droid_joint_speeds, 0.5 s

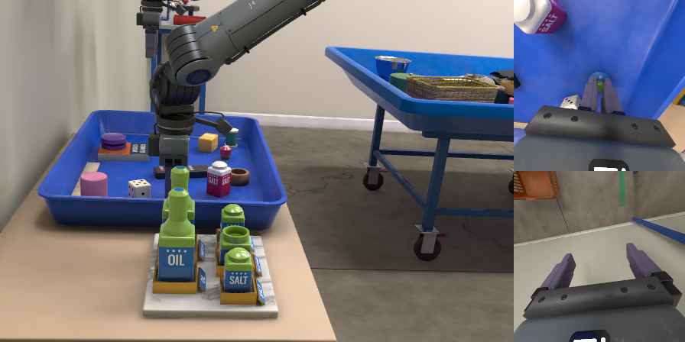R joints -1 -1 39 93 -15 -92 -24, 350 -469 167, 0 0 -100, 0 100 0, 94. L joints -15 39 -18 83 -43 -44 65, 248 377 33, 0 0 -100, 0 100 0, 13. Torso joints 714. Base. Camera 220 1375 441, -12 -94 -33, -99 10 8

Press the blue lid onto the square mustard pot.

[0.00, 0.00, 0.00, 0.00, 0.00, 0.00, 0.00, 0.00, -0.20, 0.16, 0.27, 0.39, -0.37, -0.05, 0.33, 1.00, 0.000, 0.000, 0.000, 0.000]
